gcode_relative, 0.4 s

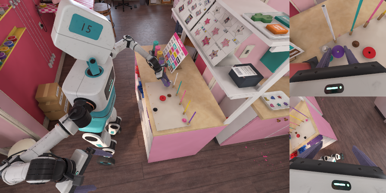R 211 -466 1191, 42 19 -89, -33 -88 -34, 128. L 544 327 927, 57 -6 -82, -10 -100 0, 53. Base. Camera 378 -573 1878, -2 61 -80, 100 9 4

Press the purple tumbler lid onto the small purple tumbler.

T2 G91 G1 X-46.7 Y47.3 Z52.9 A0.0 B-0.2 C0.5 S43.5
